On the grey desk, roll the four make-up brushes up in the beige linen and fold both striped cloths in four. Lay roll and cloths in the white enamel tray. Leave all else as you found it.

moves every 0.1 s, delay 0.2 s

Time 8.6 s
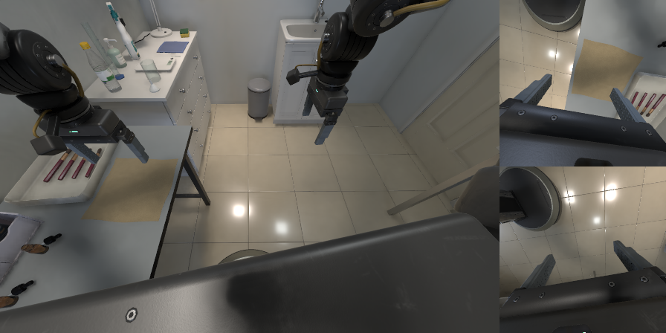C555 R539584341500600500490500599110e594495317 L416582309500600500400500498110e369497272 E489555

B537500501
B548500502
B557500502
B564500502
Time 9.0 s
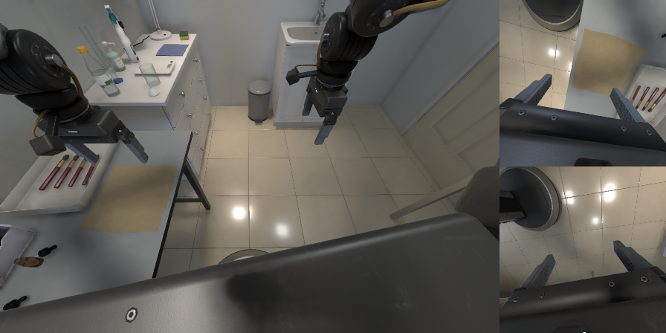C555 R539584341500600500490500599110e594495315 L416582309500600500400500498110e369497270 E489555

B567500501
B569500501
B567500501
B564500501
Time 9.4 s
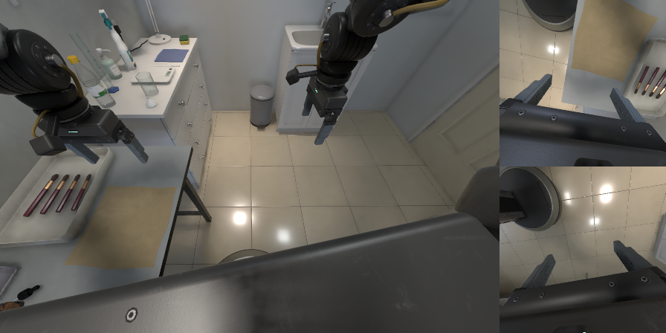C555 R540584341500600500490500599110e595495314 L416582309500600500400500498110e369497269 E489555

B557500500
B550500500
B538500500
B527500500
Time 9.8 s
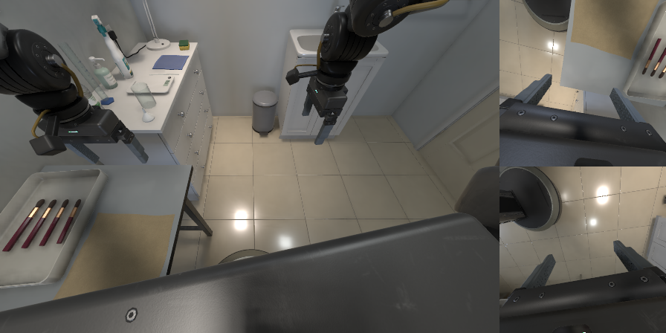C555 R540584341500600500490500599110e594495314 L416582309500600499400500498110e369497269 E489555

B515500500
B505500502
B500500507
B500500513
